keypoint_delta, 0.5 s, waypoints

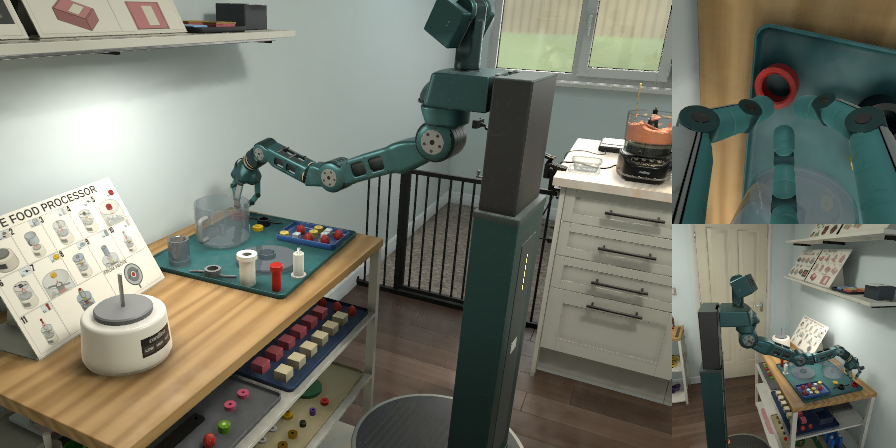R -303 632 1867, -21 97 15, 69 26 -68, 20, tips 0 -18 153, 16 9 153, -16 9 153. Base. Camera 699, 1 35 94, 100 -2 0

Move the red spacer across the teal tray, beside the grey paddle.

R501543501497499505503502499t500500500i500500500m500500500 B500500500
